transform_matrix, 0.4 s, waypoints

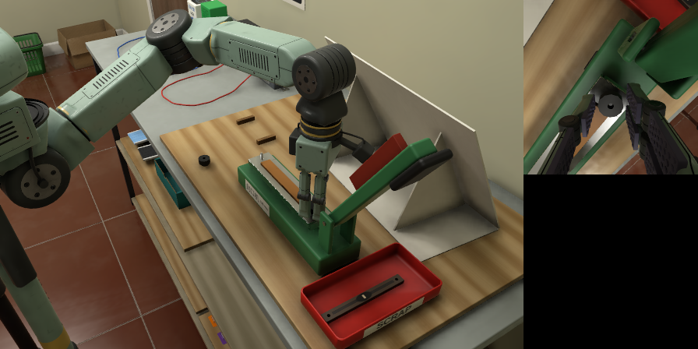R 501 -432 110, 0 0 -100, -97 -23 0, 34. Camera -28 -731 638, 62 49 -61, 60 -80 -3
matrix: 0.227 -0.974 0.001 0.501 -0.974 -0.227 -0.002 -0.432 0.002 -0.001 -1.000 0.110; gripper: 0.034

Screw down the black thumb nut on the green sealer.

matrix: 0.903 -0.429 0.002 0.501 -0.429 -0.903 -0.002 -0.432 0.003 0.001 -1.000 0.111
